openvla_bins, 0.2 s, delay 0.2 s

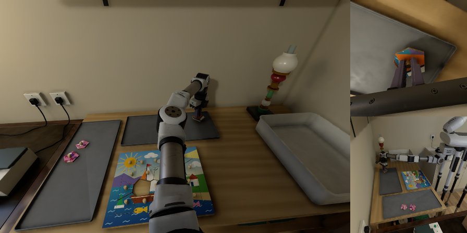R 138 -11 849, 0 78 62, 76 -40 51, 11. Base. Camera 561, 0 -78 -62

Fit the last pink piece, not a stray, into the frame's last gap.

109 142 102 129 118 120 0 128 128 128
